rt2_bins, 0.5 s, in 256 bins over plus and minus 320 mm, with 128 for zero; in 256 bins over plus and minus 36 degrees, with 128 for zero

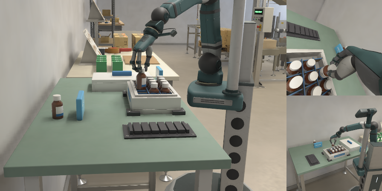R 304 438 156, 1 0 -100, 50 87 0, 20, tips 15 28 124, 22 62 126, 4 64 125. Base. Camera -35 1716 393, 24 -94 -26, -97 -26 2

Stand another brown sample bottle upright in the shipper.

0 128 128 115 128 128 128 241 128 128 128 128 128 128 128 128 128 128 128 128
